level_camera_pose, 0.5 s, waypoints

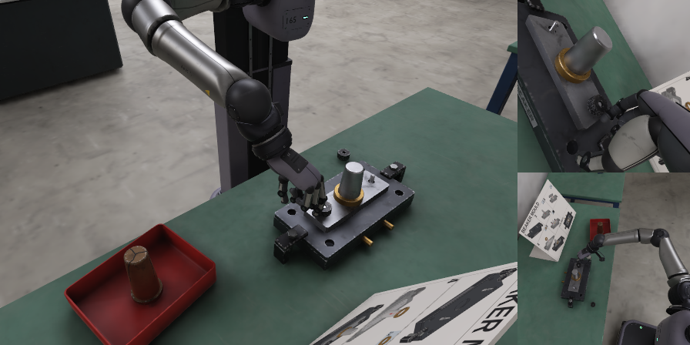R 75 450 459, 0 100 0, 85 0 -53, 30, tips 12 10 104, 12 68 105, 5 36 62, -8 34 55. Base. Camera 515, 0 64 77, 100 -1 0
R519613365500600500585500447030t500500500i500500500m500500500r500500500 B500500500

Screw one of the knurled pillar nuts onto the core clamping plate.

R521612370500600501585500447029t499500500i501499500m500501499r500500499
